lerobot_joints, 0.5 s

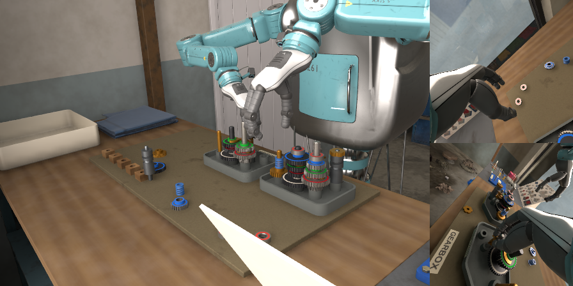R joints 80 44 -84 122 71 -50 8, 403 -43 905, -2 8 -100, 32 94 7, 6, tips 16 35 125, 25 56 126, 7 57 125. L joints 101 46 -85 107 60 -78 63, 568 191 1014, 0 0 -100, -100 1 0, 63, tips 15 -8 124, 24 -85 125, 7 -85 125. Torso joints 271. Base. Camera 1048 652 1227, -57 -75 -34, -78 62 -6
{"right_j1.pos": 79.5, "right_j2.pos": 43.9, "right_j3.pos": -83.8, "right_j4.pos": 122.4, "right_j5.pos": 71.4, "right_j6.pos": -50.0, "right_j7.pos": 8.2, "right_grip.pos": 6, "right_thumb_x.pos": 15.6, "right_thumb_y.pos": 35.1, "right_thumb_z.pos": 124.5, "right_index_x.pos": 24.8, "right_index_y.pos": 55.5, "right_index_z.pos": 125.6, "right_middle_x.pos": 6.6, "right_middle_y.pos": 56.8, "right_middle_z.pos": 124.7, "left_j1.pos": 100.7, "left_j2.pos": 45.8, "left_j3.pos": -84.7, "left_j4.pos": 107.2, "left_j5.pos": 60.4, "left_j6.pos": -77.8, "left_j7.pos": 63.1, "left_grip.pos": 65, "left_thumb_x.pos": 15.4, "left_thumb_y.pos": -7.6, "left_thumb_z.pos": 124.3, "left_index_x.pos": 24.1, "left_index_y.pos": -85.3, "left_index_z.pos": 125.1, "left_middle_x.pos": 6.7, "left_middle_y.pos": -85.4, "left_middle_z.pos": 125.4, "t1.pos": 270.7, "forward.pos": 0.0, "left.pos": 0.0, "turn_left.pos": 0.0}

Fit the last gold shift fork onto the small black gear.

{"right_j1.pos": 79.6, "right_j2.pos": 43.9, "right_j3.pos": -83.7, "right_j4.pos": 122.5, "right_j5.pos": 71.5, "right_j6.pos": -50.1, "right_j7.pos": 8.2, "right_grip.pos": 12, "right_thumb_x.pos": 16.1, "right_thumb_y.pos": 32.1, "right_thumb_z.pos": 124.9, "right_index_x.pos": 24.8, "right_index_y.pos": 58.2, "right_index_z.pos": 125.9, "right_middle_x.pos": 6.8, "right_middle_y.pos": 59.2, "right_middle_z.pos": 124.9, "left_j1.pos": 100.7, "left_j2.pos": 45.8, "left_j3.pos": -84.7, "left_j4.pos": 107.2, "left_j5.pos": 60.4, "left_j6.pos": -77.8, "left_j7.pos": 63.1, "left_grip.pos": 66, "left_thumb_x.pos": 15.4, "left_thumb_y.pos": -7.9, "left_thumb_z.pos": 124.3, "left_index_x.pos": 24.0, "left_index_y.pos": -85.5, "left_index_z.pos": 125.1, "left_middle_x.pos": 6.6, "left_middle_y.pos": -85.6, "left_middle_z.pos": 125.5, "t1.pos": 270.6, "forward.pos": 0.1, "left.pos": 0.0, "turn_left.pos": 0.0}
